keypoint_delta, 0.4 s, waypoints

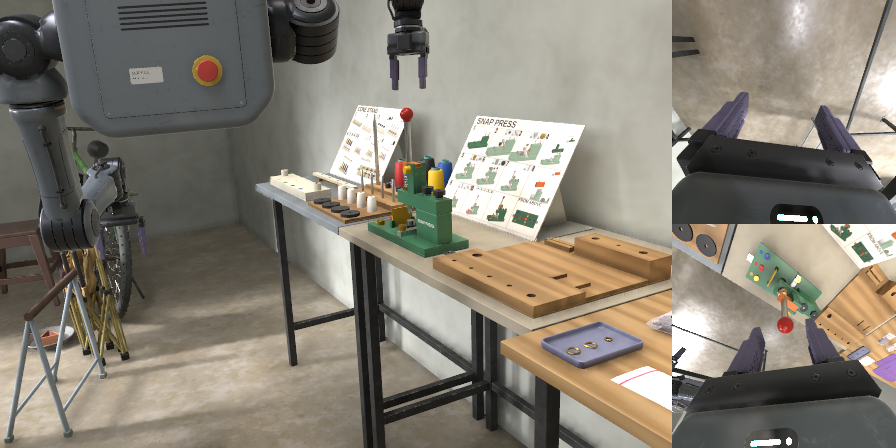R 175 81 1559, -4 99 -13, 94 -1 -35, 58. L -582 446 1513, 0 100 0, -98 0 -19, 94. Base. Camera 1268, -2 26 96, 100 7 0

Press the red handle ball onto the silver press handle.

R507483518467501512533501487 L500500500 B500500500
